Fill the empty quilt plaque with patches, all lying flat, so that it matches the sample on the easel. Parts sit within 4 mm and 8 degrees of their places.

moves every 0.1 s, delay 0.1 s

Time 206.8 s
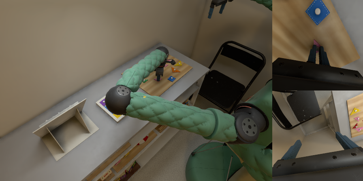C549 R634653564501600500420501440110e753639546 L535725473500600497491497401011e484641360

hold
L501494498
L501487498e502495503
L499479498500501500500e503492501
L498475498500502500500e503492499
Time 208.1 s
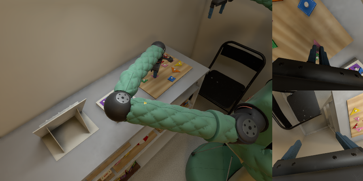C549 R634653564501600500420501440110e753640546 L527713469500600497471497404011e484641351

L476499485500519500500e497510483
L476499485500519500500e497512484
L476498485500519500500e498511483
L476499484500519500500e499512483
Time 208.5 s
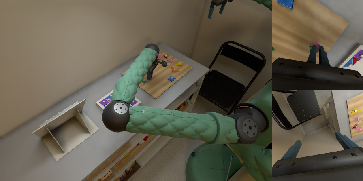C549 R634653563501600500420501440110e753639546 L518713463499600497448497415011e483644342

L476499484500519501500e499511484
L476499484500519501500e499510485
L476499484500519500500e499510486
L477499485500519500500e500510487
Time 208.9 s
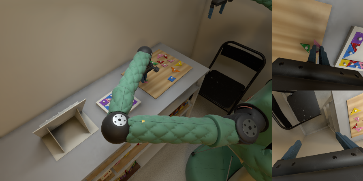C549 R634653563501600500420501440110e753639546 L508713457498600498426497432011e483649333

L476499485500519500500e500510487
L476499484500519501500e501510487
L477498485500519501500e501508489
L476498484500519500500e501508489
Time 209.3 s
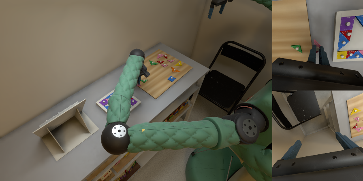C549 R634653563502600500420502440110e752640546 L496714450497600499409497458011e484654323

L476498485500519500500
L476499485500519500500
L478499486499518501500
L478498486499517501500
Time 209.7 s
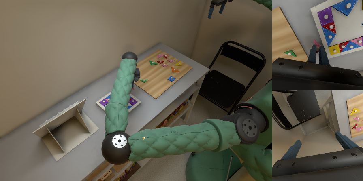C549 R634653563502600501420502440110e753639546 L488714445498600499402497481011e484657318

L481498487500516501500
L483498489500514500500
L486498491500512500500
L489499492500510500500
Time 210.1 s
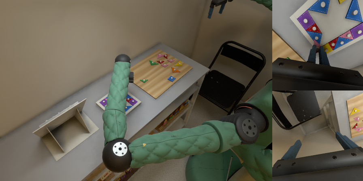C549 R634653563502600501420502440110e753640546 L479714439497600500400497504011e485660313

L492503494500507500500
L494507496500505501500e499500502
L497511498500503501500e499499504
L499512498500502500500
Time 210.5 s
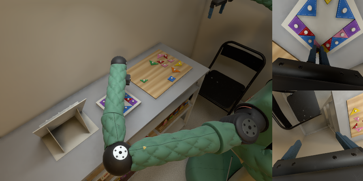C549 R634653563502600501420502440110e753639546 L475715437497600500401497515011e486662311

L500510499
L500506500
L501503500
hold
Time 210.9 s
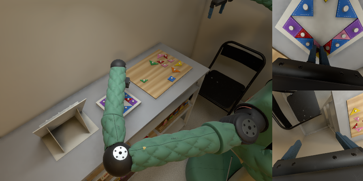C549 R634653563502600501420502440110e752640546 L474720437497600500401497517011e486663310

hold
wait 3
L502497500
hold
hold
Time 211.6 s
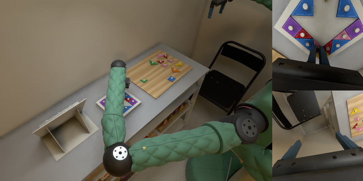C549 R634653563502600501420502440110e752640546 L474720437497600500401497517011e486663310

hold
L502500500
L502501500
L501502499
L501502499
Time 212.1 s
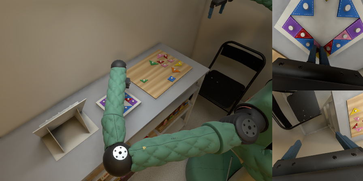C549 R634653563502600501420502440110e752640546 L474721437497600500401497517011e486663310

L501502499
L502501500
hold
hold
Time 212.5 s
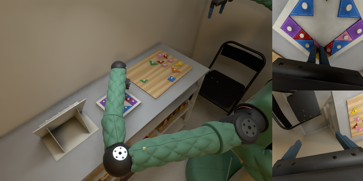C549 R634653563502600501420502440110e752640546 L474723437497600500401497517011e486664310

hold
L501498500
L501498501
L501498501500499500500
L501498501
L501498501
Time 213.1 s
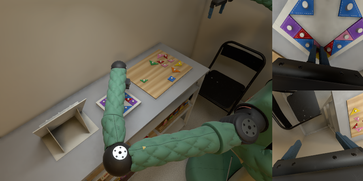C549 R634653563502600501420502440110e752640546 L474723437497600500401497516011e486663311

hold
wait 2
L501498499500500500509
hold
hold
